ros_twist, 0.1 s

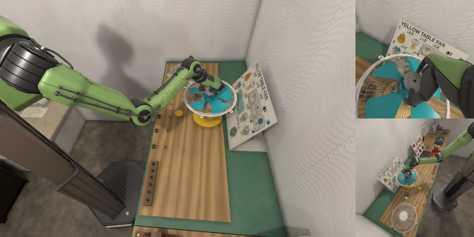R 634 -363 222, 13 15 -98, 63 -77 -4, 33, tips 16 14 111, 16 80 110, 6 45 63, -11 43 56. Base. Camera 41 -718 887, 42 44 -79, 66 -75 -7

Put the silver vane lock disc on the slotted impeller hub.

twist: {linear: {x: 0.000, y: -0.001, z: -0.019}, angular: {x: 0.03, y: -0.03, z: -0.04}}
gripper: {position: 0.018}
thumb: {thumb_x: 0.000, thumb_y: 0.000, thumb_z: 0.000}
index: {index_x: 0.000, index_y: 0.000, index_z: 0.000}
middle: {middle_x: 0.000, middle_y: 0.000, middle_z: 0.000}
ring: {ring_x: 0.000, ring_y: 0.000, ring_z: 0.000}
cmd_vel: {linear: {x: 0.000, y: 0.000}, angular: {z: 0.00}}
